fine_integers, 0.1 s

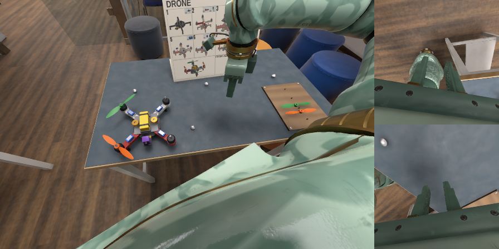R 350 -307 131, -10 -8 -99, 67 -74 -1, 27. L 375 403 122, 0 0 -100, 75 -67 0, 33. Base. Head -29 60. Camera 150 -32 435, 44 -24 -87, -48 -88 0
35018,-30730,13123,28883,11131,-1941,2675,37471,40334,12231,-28672,-12823,-8,3275,0,0,0,-4978,10500

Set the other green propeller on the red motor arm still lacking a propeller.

32874,-37688,12977,28432,11671,-2417,2675,37460,40335,12239,-28658,-12816,-19,3275,-1,-6,0,-4958,10495
